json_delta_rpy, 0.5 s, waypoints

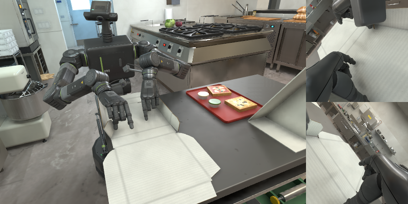R 745 -78 901, 49 -3 -87, 81 38 44, 71, tips 16 -11 123, 15 106 124, 6 44 75, -10 40 66, -21 39 60. L 618 53 863, 1 -1 -100, -92 38 -1, 69, tips 15 11 123, 15 -102 124, 6 -43 74, -10 -40 66, -21 -39 60. Base. Camera 1316 -152 1279, -84 28 -46, 35 94 -6

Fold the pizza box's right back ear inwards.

{"right": {"position": {"x": -6.9, "y": -12.4, "z": -3.4}, "rotation": {"roll": -2.3, "pitch": 0.6, "yaw": -0.1}, "grip": 0.76, "thumb": {"thumb_x": -0.1, "thumb_y": -2.1, "thumb_z": -1.0}, "index": {"index_x": -0.1, "index_y": 0.0, "index_z": -0.3}, "middle": {"middle_x": 0.0, "middle_y": 0.0, "middle_z": 0.1}, "ring": {"ring_x": 0.0, "ring_y": 0.0, "ring_z": 0.1}, "little": {"little_x": 0.4, "little_y": 0.5, "little_z": 0.0}}, "left": {"position": {"x": 0.0, "y": 1.8, "z": -9.1}, "rotation": {"roll": 0.5, "pitch": 0.5, "yaw": 0.1}, "grip": 0.56, "thumb": {"thumb_x": 0.0, "thumb_y": -11.4, "thumb_z": 3.1}, "index": {"index_x": 0.2, "index_y": 11.1, "index_z": 2.4}, "middle": {"middle_x": 0.0, "middle_y": -0.1, "middle_z": 0.6}, "ring": {"ring_x": 0.0, "ring_y": 0.0, "ring_z": 0.1}, "little": {"little_x": 0.2, "little_y": 0.0, "little_z": 0.1}}}
